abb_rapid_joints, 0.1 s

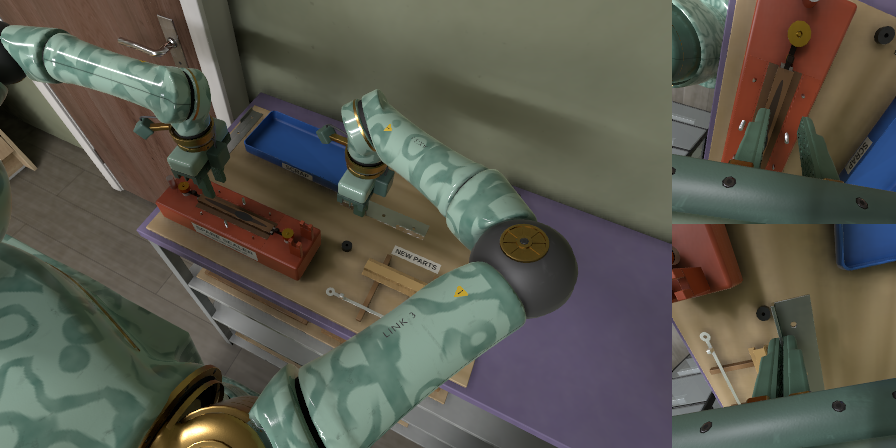R joints 114 37 -112 99 -105 91 -58, 501 -184 124, -1 0 -100, 100 -2 -1, 2. L joints 104 28 -96 112 126 -103 30, 422 84 130, 0 0 -100, 100 9 0, 29. Torso joints 314. Base. Camera 101 -322 739, 48 23 -85, 44 -90 1
T_ROB_R: MoveAbsJ [114.1,36.8,-112.1,98.7,-105.4,91.0,-58.2], vmax, fine, tool0;
T_ROB_R: g_MoveTo 2.4;
T_ROB_L: MoveAbsJ [103.8,28.5,-95.6,111.7,126.1,-103.5,30.5], vmax, fine, tool0;
T_ROB_L: g_MoveTo 29.4;
Set_torso [313.7];
Set_base [0.0,0.0,0.0];

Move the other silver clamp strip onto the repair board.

T_ROB_R: MoveAbsJ [112.5,40.1,-114.4,93.2,-105.9,89.4,-66.1], vmax, fine, tool0;
T_ROB_R: g_MoveTo 0.0;
T_ROB_L: MoveAbsJ [101.6,27.5,-95.6,113.1,124.0,-103.1,27.7], vmax, fine, tool0;
Set_base [0.1,0.1,0.0];
